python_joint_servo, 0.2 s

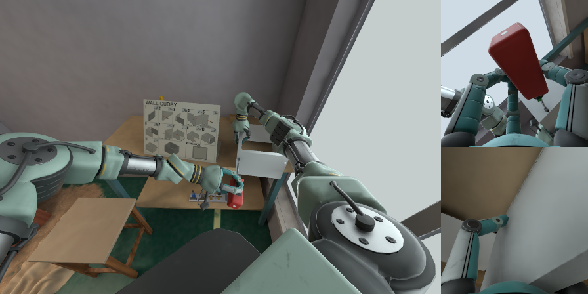R joints 71 47 -59 48 108 -114 -12, 579 -507 859, 1 1 -100, 69 72 2, 7, tips 0 -19 145, 4 6 145, -5 6 144. L joints 100 -12 -128 87 22 34 46, 312 -284 928, -46 -76 -45, 29 36 -89, 24, tips 0 48 145, 8 -4 141, 0 -4 144. Torso joints 335. Base. Head -34 40. Camera 92 -48 1379, 63 -43 -65, -57 -82 0
right.servo_j([1.247, 0.822, -1.033, 0.840, 1.877, -1.988, -0.206])
right.gripper.move(0.007)
right.move_thumb(0.000, -0.019, 0.145)
right.move_index(0.004, 0.006, 0.145)
right.move_middle(-0.005, 0.006, 0.144)
left.servo_j([1.752, -0.212, -2.240, 1.514, 0.385, 0.587, 0.795])
left.gripper.move(0.024)
left.move_thumb(0.000, 0.048, 0.145)
left.move_index(0.008, -0.004, 0.141)
left.move_middle(0.000, -0.004, 0.144)
torso.move(0.335)
base.move(0.000, 0.000, 0.000)
head.move(-0.602, 0.702)

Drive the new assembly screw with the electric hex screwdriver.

right.servo_j([1.227, 0.810, -1.037, 0.822, 1.856, -1.961, -0.223])
right.gripper.move(0.052)
right.move_thumb(0.000, 0.020, 0.114)
right.move_index(-0.036, -0.021, 0.088)
right.move_middle(0.034, -0.020, 0.090)
left.servo_j([1.771, -0.224, -2.248, 1.505, 0.381, 0.582, 0.801])
left.gripper.move(0.036)
left.move_thumb(0.000, -0.005, 0.122)
left.move_index(-0.025, 0.015, 0.103)
left.move_middle(0.038, 0.022, 0.088)
